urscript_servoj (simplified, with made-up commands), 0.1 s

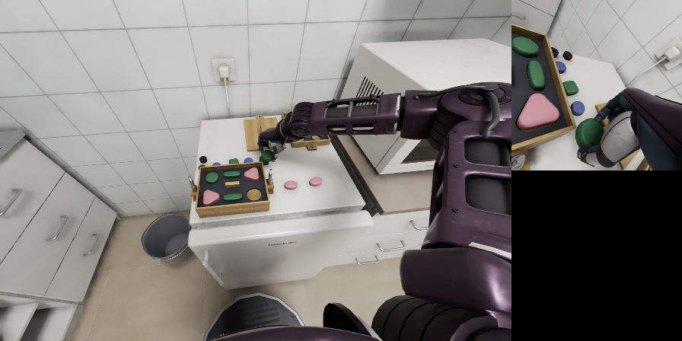R joints 105 46 -121 103 75 -35 34, 545 -125 85, 1 0 -100, 84 55 1, 24, tips 13 13 104, 12 62 106, 6 37 55, -8 33 50, -17 33 45. Torso joints 647. Base. Camera 127 -15 514, 63 -11 -77, -17 -99 0
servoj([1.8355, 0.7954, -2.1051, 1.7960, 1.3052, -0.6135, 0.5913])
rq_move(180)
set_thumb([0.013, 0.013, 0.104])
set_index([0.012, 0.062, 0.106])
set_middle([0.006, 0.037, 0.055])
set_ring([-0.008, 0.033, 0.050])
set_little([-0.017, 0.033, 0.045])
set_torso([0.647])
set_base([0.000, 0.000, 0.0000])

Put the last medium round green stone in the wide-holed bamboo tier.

servoj([1.8806, 0.7779, -2.0670, 1.9860, 1.1889, -0.7187, 0.8095])
rq_move(227)
set_thumb([0.014, 0.027, 0.103])
set_index([0.014, 0.049, 0.103])
set_middle([0.006, 0.037, 0.054])
set_ring([-0.008, 0.034, 0.049])
set_little([-0.017, 0.033, 0.044])
set_base([0.000, 0.000, -0.0004])
